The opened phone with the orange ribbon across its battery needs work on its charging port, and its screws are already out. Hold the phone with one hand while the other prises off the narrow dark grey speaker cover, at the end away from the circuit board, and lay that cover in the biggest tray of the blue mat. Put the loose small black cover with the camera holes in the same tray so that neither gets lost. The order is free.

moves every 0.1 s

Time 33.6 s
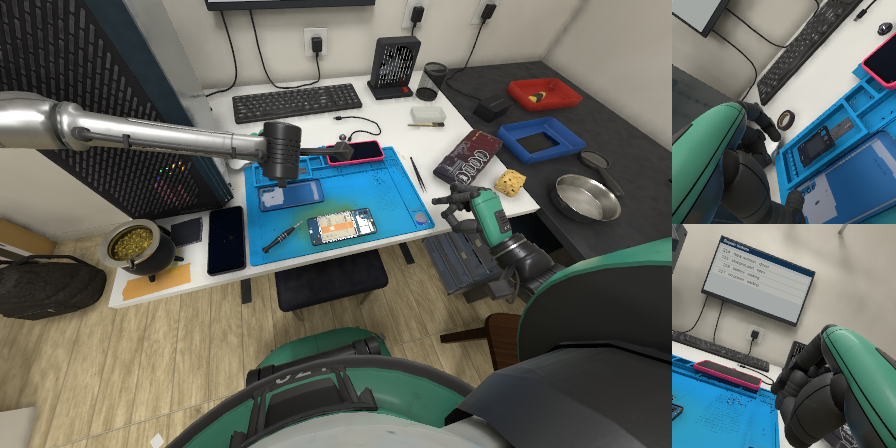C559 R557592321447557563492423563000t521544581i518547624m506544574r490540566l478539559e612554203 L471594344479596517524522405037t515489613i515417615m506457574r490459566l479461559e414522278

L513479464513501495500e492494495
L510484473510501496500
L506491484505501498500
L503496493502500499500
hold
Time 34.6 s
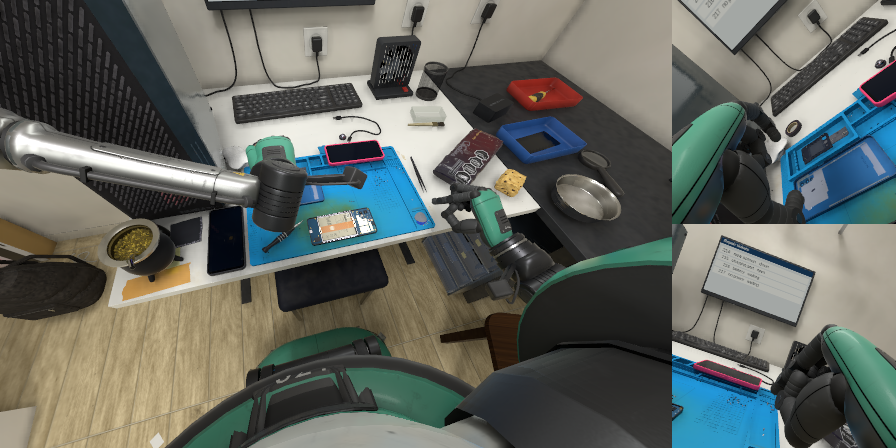C559 R557592321447557563492423563000t521544581i518547624m506544574r490540566l478539559e612553203 L477585331485593534524537410037t515489613i515417615m506457574r490460566l479461559e411520277

hold
hold
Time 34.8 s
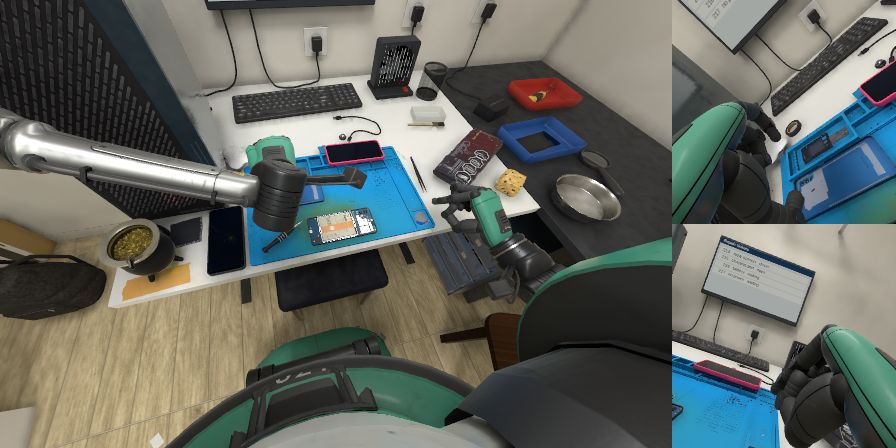C559 R557592321447557563492423563000t521544581i518547624m506544574r490540566l478539559e612553203 L477585331485593534524537410037t515489613i515417615m506457574r490460566l479461559e411520277

hold
hold
hold
hold
hold
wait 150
done
